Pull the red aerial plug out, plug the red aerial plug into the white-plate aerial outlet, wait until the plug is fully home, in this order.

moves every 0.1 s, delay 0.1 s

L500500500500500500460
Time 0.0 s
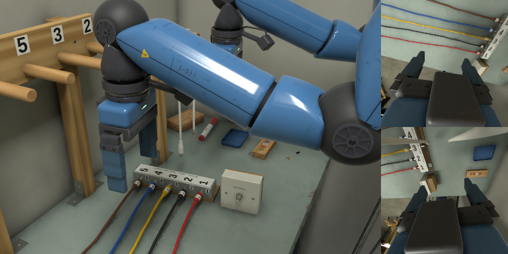C528 R519589453500600500535500594094e594555442 L477589380500600500535500594094e547552349

L502500503500503500460
L505501507500509500460
L509503513500514500460
L512505517500516500460
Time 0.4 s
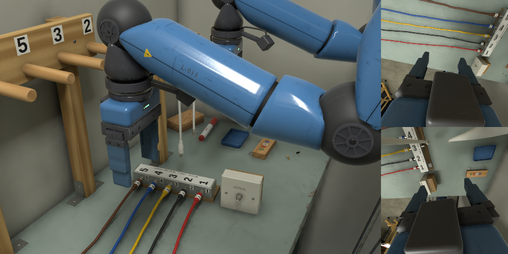C528 R519589453500600500535500594094e594555442 L479590383500600500546500589060e548552350

L513507520500518500470
L514508522500518500500
L515509523500518500500
L515511522500518500500
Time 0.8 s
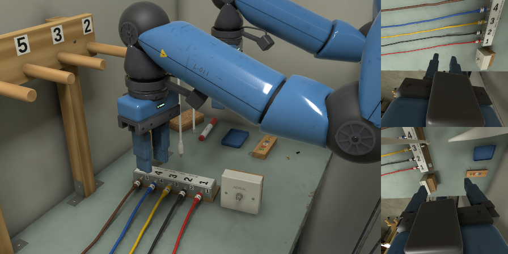C528 R519589453500600500535500594094e594555442 L485594392500600499568500573030e551553352

L514512522501518500500
L514513521501518500500
L514514521500518500500
L513515521500518500500
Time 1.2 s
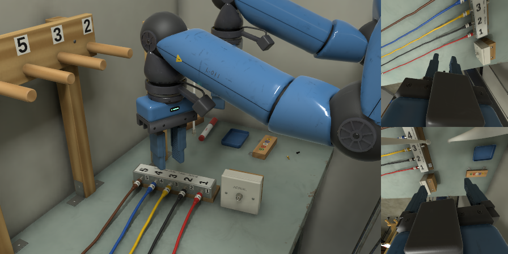C528 R519589453500600500535500594094e594555442 L491600402500600500586500551030e553553353

L513516520500518500500
L513517519501518500500
L512518518501517500500
L511520517500518500500
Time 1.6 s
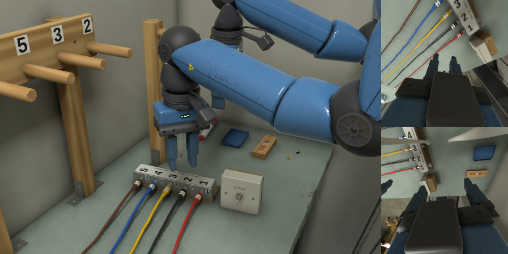C528 R519589453500600500535500594094e594555442 L496607410500600500597500526030e554553355

L510521516500518500500
L510521515500518500500
L509523514500518500500
L508524512501518500500
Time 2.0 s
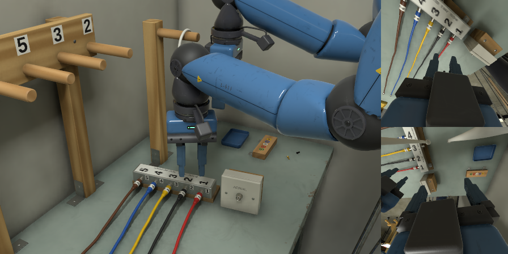C528 R519589453500600500535500594094e594555442 L501617417500600499600500498030e554552358

L507524509501518500500
L505523507500518500500
L503521505500516500500
L501519503501512500500
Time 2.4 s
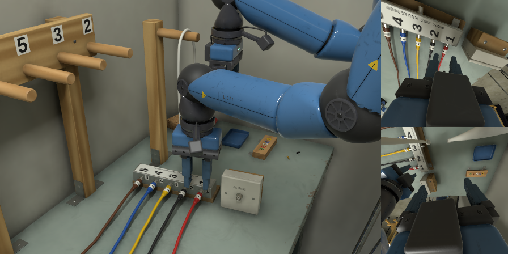C528 R519589453500600500535500594094e594555442 L503628421500600499596500472030e553551361

L501518501501508500500
L500519500
L500517500
L500513500
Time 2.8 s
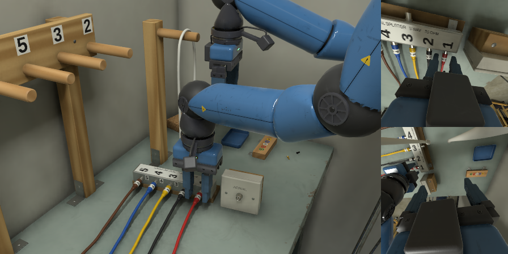C528 R519589453500600500535500594094e594555442 L503636421500600500594500465030e551550363

L501508500
L500504500
L500502500
hold
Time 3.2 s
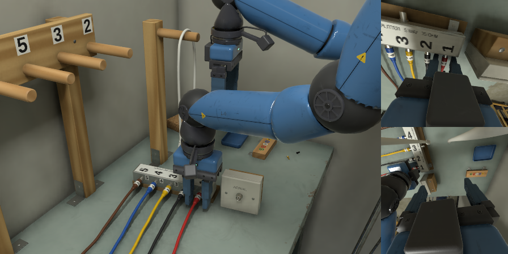C528 R519589453500600500535500594094e594555442 L503639421500600500594500465030e550550364

hold
L500500500500500500492
hold
L499499499
hold
L500500500500500500478
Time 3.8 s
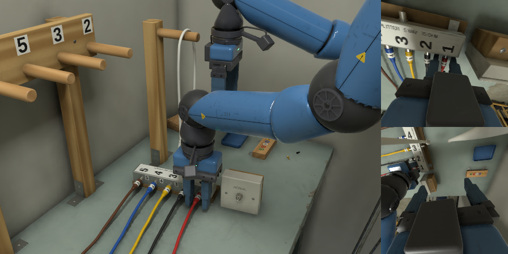C528 R519589453500600500535500594094e594555442 L503639421500600500594500465022e550550364

hold
hold
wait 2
L499500498
L498500495
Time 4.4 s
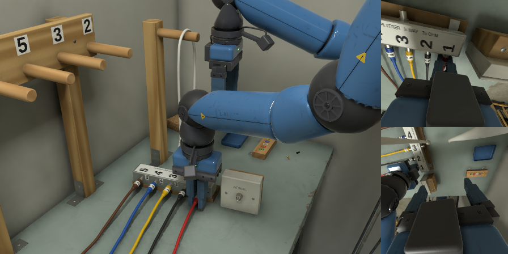C528 R519589453500600500535500594094e594555442 L503639421500600500594500465012e550550364

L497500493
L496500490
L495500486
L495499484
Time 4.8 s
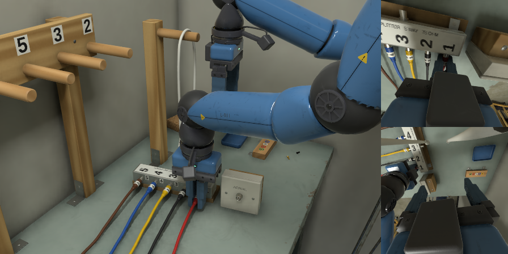C528 R519589454500600500535500594094e594555442 L502639420500600501594500465012e551550362

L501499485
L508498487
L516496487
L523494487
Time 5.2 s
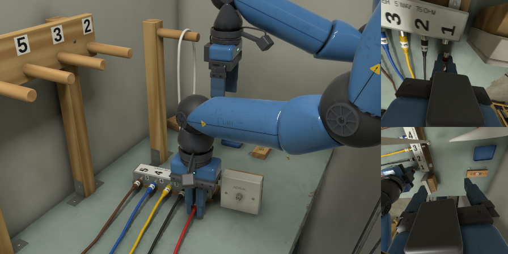C528 R519589453500600500535500594094e594555442 L503638412500600501594500465012e556553356

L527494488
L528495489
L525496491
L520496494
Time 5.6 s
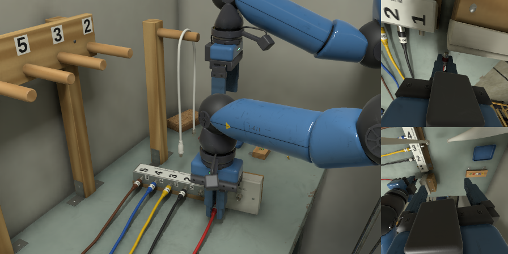C528 R519589453500600500535500594094e594555442 L515636408500600500594500465012e565555347

L515497498
L510499501
L507499503
L504499504
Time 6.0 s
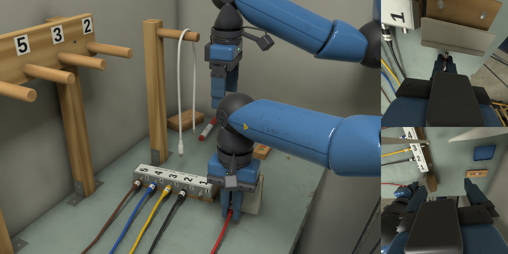C528 R519589453500600500535500594094e594555442 L521635407500600500594500465012e567556345

L503500504
L502500504
L502499504
L501499504
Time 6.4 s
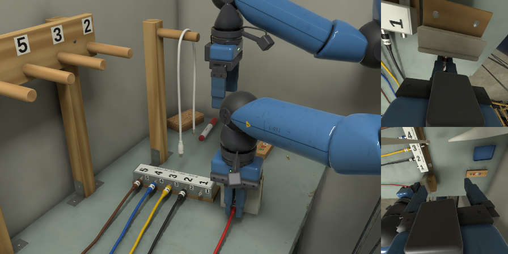C528 R519589453500600500535500594094e594555442 L522634409500600500594500465012e567555346

L501500504
L502500504
hold
L502500504
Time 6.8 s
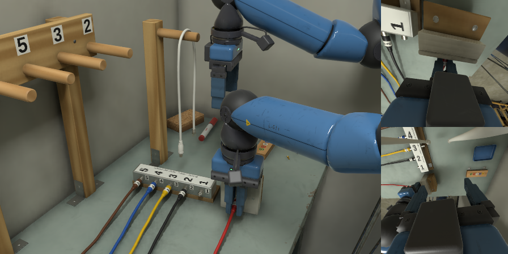C528 R519589453500600500535500594094e594555442 L522634409500600500594500465012e566555346

hold
hold
L500500501
L499500498500500500500
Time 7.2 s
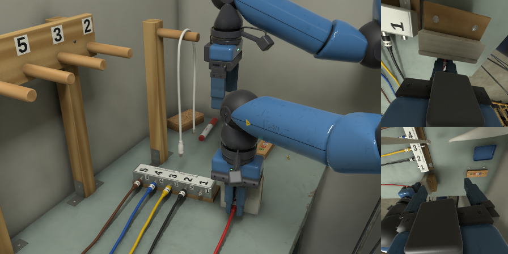C528 R519589453500600500535500594094e594555442 L522634409500600500594500465012e567555346

L499500497497500501500
L500500497495500502500
L500500499
L500500501499500500500
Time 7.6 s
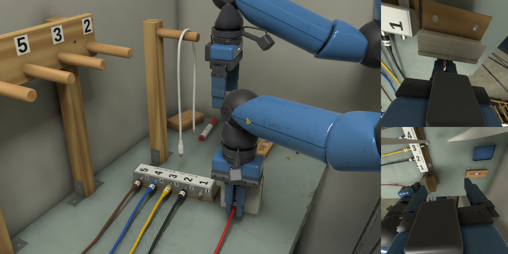C528 R519589454500600500535500594094e594555442 L522635409498600496594500465012e566555347

L501499502
L501499503
L501500504
L502500504
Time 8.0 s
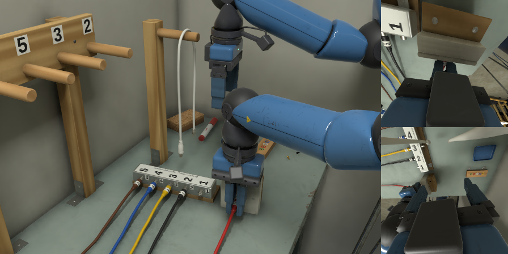C528 R519589453500600500535500594094e594555442 L522635410499600495594500465012e566555348

hold
hold
L501500502
hold
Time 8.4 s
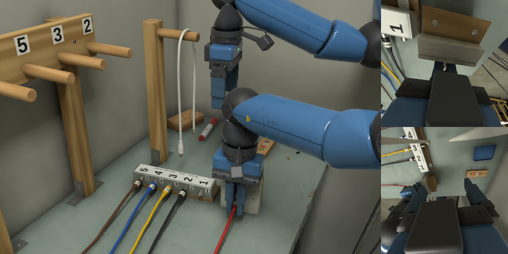C528 R519589453500600500535500594094e594555442 L523635410498600495594500465012e566555348

L501500503
L502499504499500501500
L502499506498500501500
L503499507
L503500508500501500500
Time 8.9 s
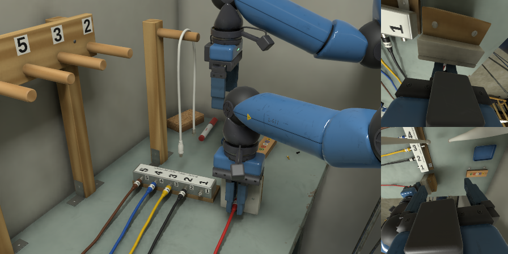C528 R519589453500600500535500594094e594555442 L523634410497600492594500465012e565555350

L504500510
L504500511
hold
L503500508
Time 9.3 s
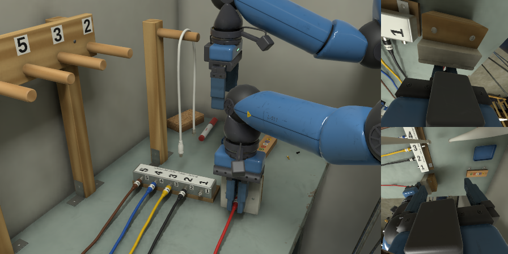C528 R519589453500600500535500594094e594555442 L523634411497600491594500465012e565555351

L502500505
L501500502
L500500500
L500500499
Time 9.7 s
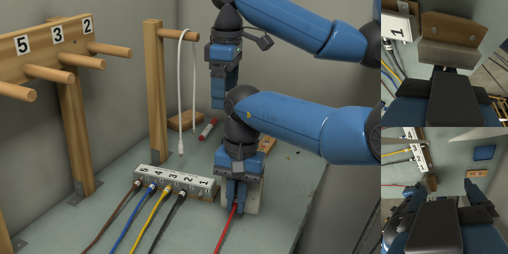C528 R519589453500600500535500594094e594555442 L523634411497600492594500465012e565555350

L500500499
hold
hold
hold
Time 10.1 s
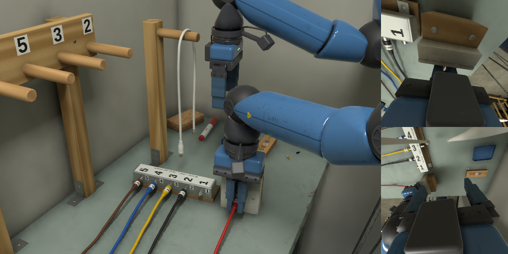C528 R519589453500600500535500594094e594555442 L523634411497600493593500464012e565555350

L500500499500500500516
hold
hold
hold
hold
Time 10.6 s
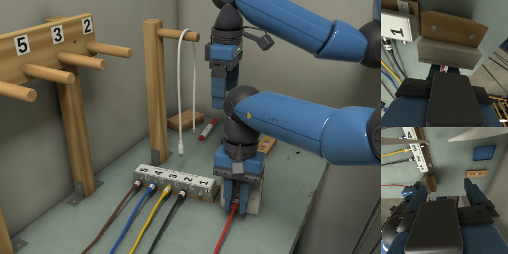C528 R519589453500600500535500594094e594555442 L523634411497600493593500465028e565555349

hold
L500498500500500500522
L500491500
L500481499
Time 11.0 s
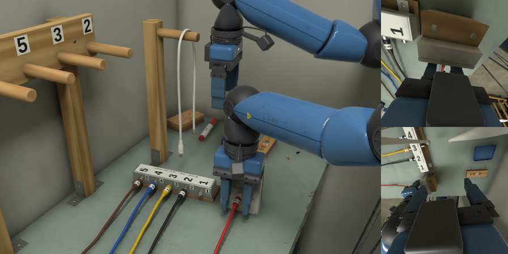C528 R519589453500600500535500594094e594555442 L523634411497600493593500465049e565555349

L498467494
L497457490
L495458487
L495466485
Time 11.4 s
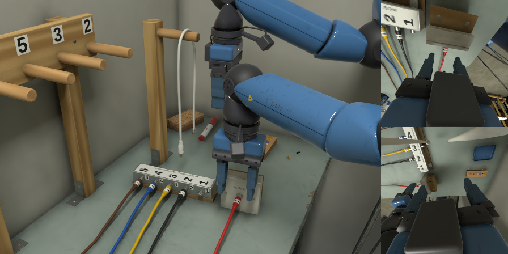C528 R519589453500600500535500594094e594555442 L522618408497600493593500464050e568556345

L495477488
L497487491
L498494496
hold
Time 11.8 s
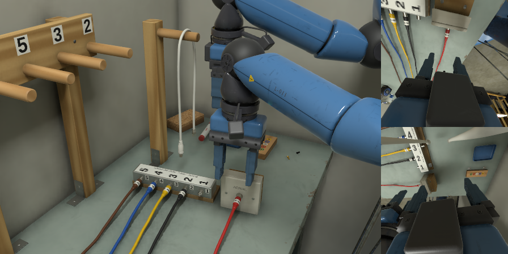C528 R519589453500600500535500594094e594555442 L520609403497600493593500465050e569556343

hold
hold
hold
hold
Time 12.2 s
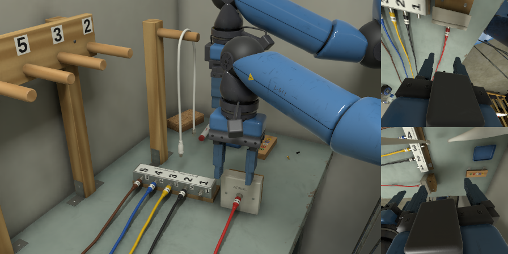C528 R519589453500600500535500594094e594555442 L520609403497600493593500465050e569556343

hold
hold
hold
hold
